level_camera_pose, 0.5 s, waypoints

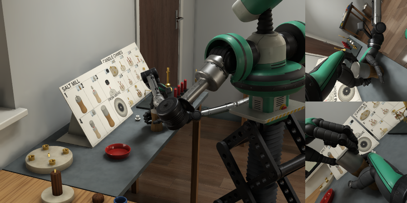R -15 834 1896, -81 10 -58, -59 -5 81, 59, tips 15 7 125, 21 82 126, 4 80 125, -12 81 122, -26 83 111. L 17 766 1915, -23 94 26, -63 6 -78, 53, tips 15 -12 124, 23 -80 125, 6 -80 125, -10 -40 66, -21 -39 60. Base. Camera 899, 0 37 93, 100 0 0
R496709724419510442441495581059t500500500i500500500m500500500r500500500l500500500 L504691729477594526437506422053t500500500i500500500m500500500r500500500l500500500 B500500500

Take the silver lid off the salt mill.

R496709724419510442441495581042t500507500i500489500m500490500r500490500l499507498 L504691729477594526437506422033t504458487i499521496m500521494r500499497l500500497
